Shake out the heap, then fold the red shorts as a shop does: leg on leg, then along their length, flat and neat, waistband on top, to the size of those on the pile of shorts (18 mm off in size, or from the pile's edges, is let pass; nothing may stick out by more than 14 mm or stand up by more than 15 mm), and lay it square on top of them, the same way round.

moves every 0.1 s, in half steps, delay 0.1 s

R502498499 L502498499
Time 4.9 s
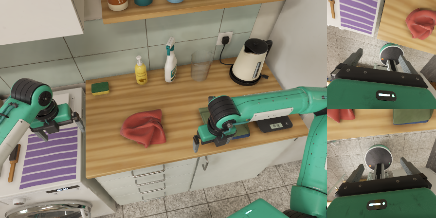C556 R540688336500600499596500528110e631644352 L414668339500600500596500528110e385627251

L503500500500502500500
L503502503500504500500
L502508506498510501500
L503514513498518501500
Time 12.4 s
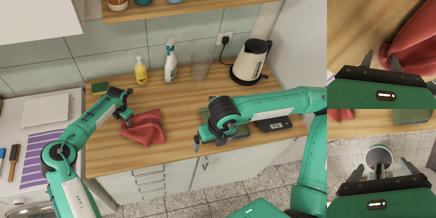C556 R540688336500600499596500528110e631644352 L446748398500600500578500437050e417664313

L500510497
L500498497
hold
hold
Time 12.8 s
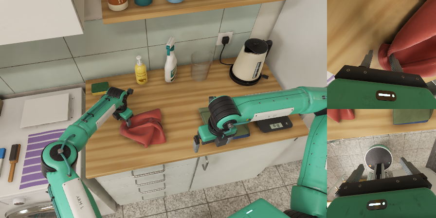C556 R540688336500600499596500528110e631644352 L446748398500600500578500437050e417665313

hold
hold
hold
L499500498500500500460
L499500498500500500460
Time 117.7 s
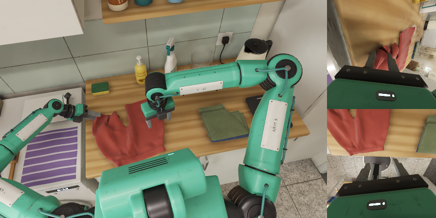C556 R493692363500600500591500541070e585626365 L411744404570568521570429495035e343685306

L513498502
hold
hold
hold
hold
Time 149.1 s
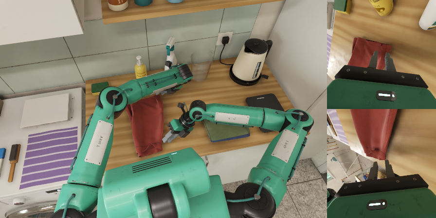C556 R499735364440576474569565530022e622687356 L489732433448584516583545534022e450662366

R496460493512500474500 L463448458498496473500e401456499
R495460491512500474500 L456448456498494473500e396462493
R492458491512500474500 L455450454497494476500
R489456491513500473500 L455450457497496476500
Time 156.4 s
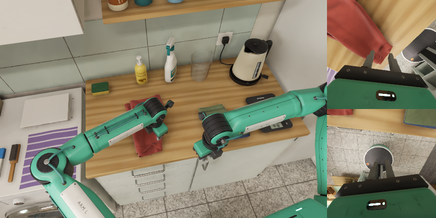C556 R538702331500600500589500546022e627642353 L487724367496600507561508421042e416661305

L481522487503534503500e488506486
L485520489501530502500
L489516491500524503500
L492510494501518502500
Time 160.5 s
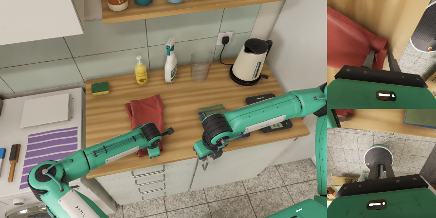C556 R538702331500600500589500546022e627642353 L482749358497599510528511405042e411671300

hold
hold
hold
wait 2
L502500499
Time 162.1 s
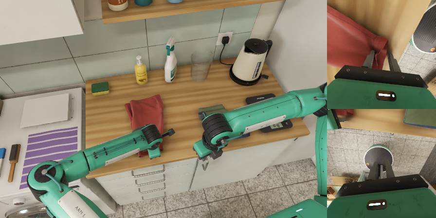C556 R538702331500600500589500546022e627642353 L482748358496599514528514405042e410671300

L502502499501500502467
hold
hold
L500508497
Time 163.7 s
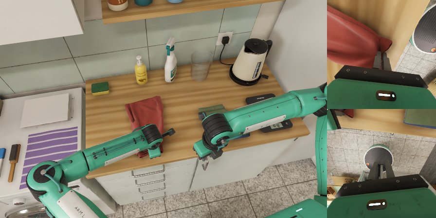C556 R538702331500600500589500546022e627642353 L483747358495599515528516405004e410670299

L505480488507500502500
L505472488510500502500
L504472489511500504500
L503478492
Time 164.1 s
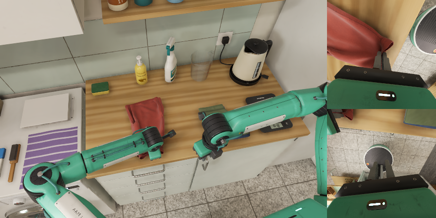C556 R538702331500600500589500546022e627642353 L483743356495598520528521406004e409669297

L503486495504500502500
L502492496
hold
hold
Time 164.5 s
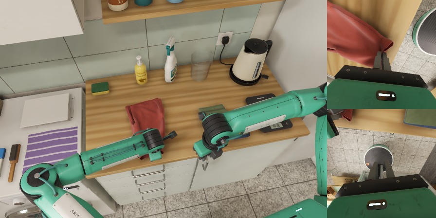C556 R538702331500600500589500546022e627642353 L483740355493597524527525407004e408668296

hold
R503496497
R502490499e500494500 Le504494505
R502482499e500486500 L503500497e505488506
R503474497e500478503 Le504486507
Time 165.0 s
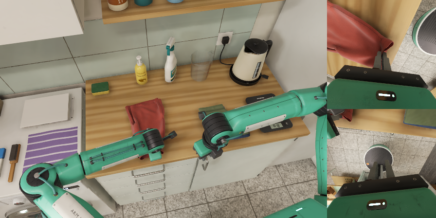C556 R538701331500600500589500546022e627641353 L483740355493597524527525407004e408667297

R503468497e500472503 Le504486507
R502464499e500466500 Le504484507
R502462499e500466500 Le505484506
R502460499e500464500 L502498499e505482506
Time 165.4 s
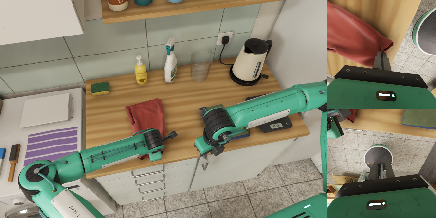C556 R538694331500600500589500546022e627635353 L483740354493597524527525407004e409664298

R502462496e500464503 Le505480506
R502466496e500470503 Le505484506
R503472497e501476502 L502498499e504486505
R502480499e500484500 L502496499e504492505
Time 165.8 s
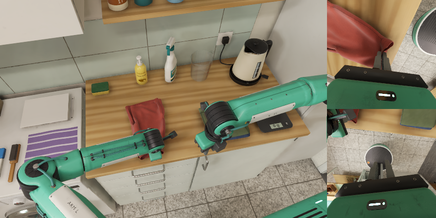C556 R538687331500600500589500546022e627627353 L483740355493597524527525407004e410660298

R502488499 Le501498502
hold
hold
R503498497
hold
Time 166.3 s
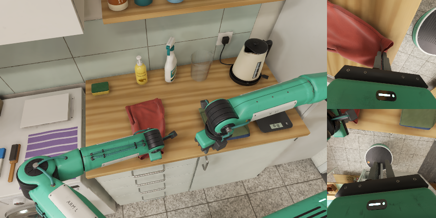C556 R538685331500600500589500546022e627625353 L483740355493597524527525407004e410659299

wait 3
L502498496501500502500
L502498496504500502500
L503498492507500502500
L504498489510500502500
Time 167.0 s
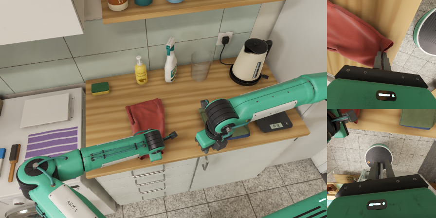C556 R538685331500600500589500546022e627624353 L483740354493596526527527408004e410659299

L504498486511500504500
L505496485512500505500
L507496483515500505500
L506498482515500505500
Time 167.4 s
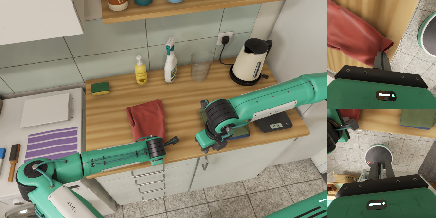C556 R538685331500600500589500546022e627624353 L484740352490594534526535410004e409660297

L506498482515500505500
L506498482515500505500
L506498482515500505500e501506502
L507496483517500504500e501506502
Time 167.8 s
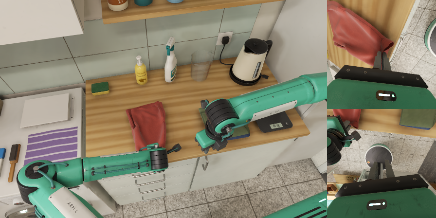C556 R538685331500600500589500546022e627624353 L485740349487590543525544414004e408662297

L508496482518500506500
L507498481515500505500
L507500481515500505500
L506502482515500505500
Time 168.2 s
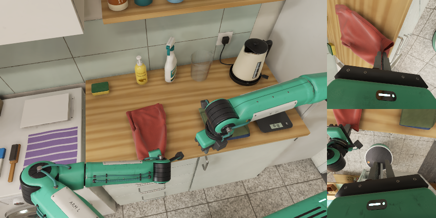C556 R538685331500600500589500546022e627625353 L486740345484583554523556420004e409664297

L507504481515500505500
L506506482515500505500
L507508481517500504500
L507510481517500504500
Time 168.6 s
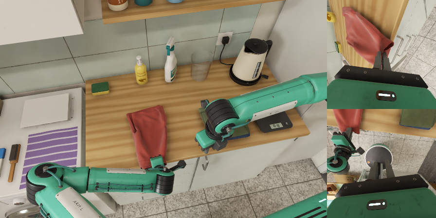C556 R538685331500600500589500546022e627625353 L487741341482576563521565427004e410669298

L507510481515500505500
L506510482515500505500
L505510485514500504500
L507508486511500504500e511516509
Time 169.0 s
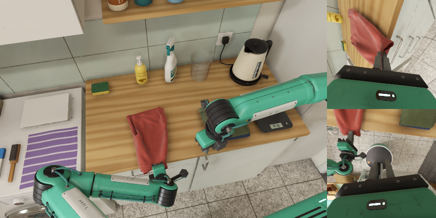C556 R538685331500600500589500546022e627625353 L488743338479567571519574435004e412675298

L505504490507500502500
L503502495504500502500
hold
L502500496
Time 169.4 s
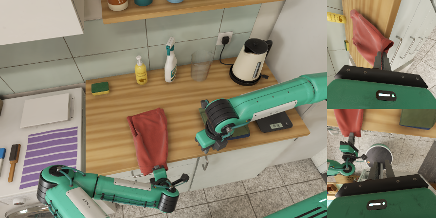C556 R538685331500600500589500546022e627624353 L489745336479564574518577439004e414678299

hold
hold
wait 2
L503498497501500502540
L503498495503500500540
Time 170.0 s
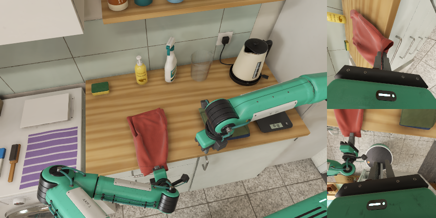C556 R538685331500600500589500546022e627624353 L488745336479564574518577439004e414678299

L504498489504500502540
L504498486504500502525
L507498483507500502500
L507498481507500502500
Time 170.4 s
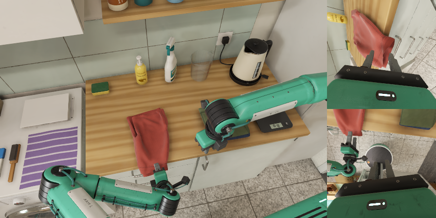C556 R538685331500600500589500546022e627624353 L489745334478562575517578440044e414680299

L509498477507500502500
L509498477507498502500
L509498477507500502500
L507498478504500502500e506522495
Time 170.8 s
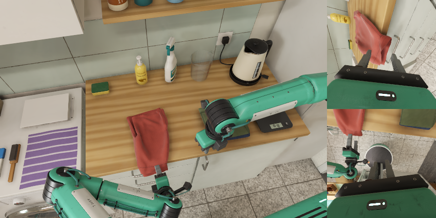C556 R538685331500600500589500546022e627624353 L490745330477558578516582445060e416684300

L504498483504500502500e499524487
L504498489e498522486
hold
hold
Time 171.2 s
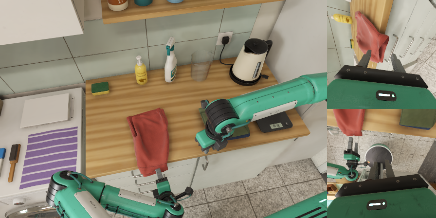C556 R538685331500600500589500546022e627625353 L491745327477555580516583447060e417689298

hold
R498500504500500500513
R492502512501502502500
R483504526504504502500
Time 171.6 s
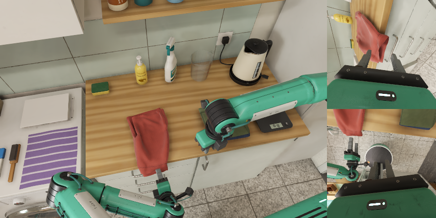C556 R538685331500600500589500546023e627625353 L491745327477555580516583447060e417689298

R475508538507504502500
R465512551507506502500
R460518561508508503500
R458522568510510505500
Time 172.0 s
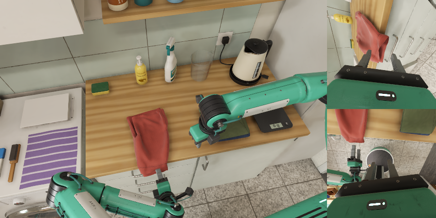C556 R532687339499600503590500543035e624626354 L491745327477555580516583447060e417689298

R457524569510508505500
R457526569510508505500e467510505
R458528568511508504500e464512505
R460528567511510504500
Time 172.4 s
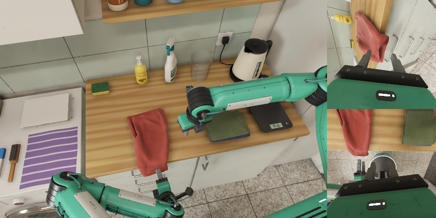C556 R523692354497600509593500537035e617629355 L491745327477555580516583447060e417689298

R460532564510510505500
R463534564512506505500
R464534566512504505500
R464538563512504505500
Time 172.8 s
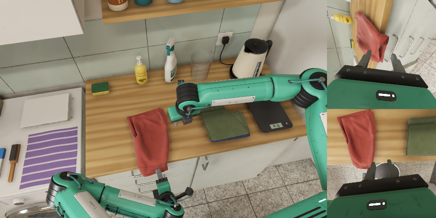C556 R514699368495599516595499532035e609634356 L491745327477555580516583447060e417689298

R464542563512502505500
R466548561515502505500
R467548560515502505500
R470552557514502504500
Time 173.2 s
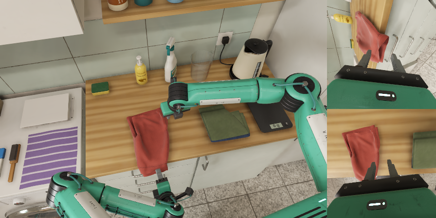C556 R508707380493597523595500530035e602640357 L491745327477555580516583447060e417689298

R471550555512502505500
R476546545511502504500
R481536536510500505500
R488524523507500505500
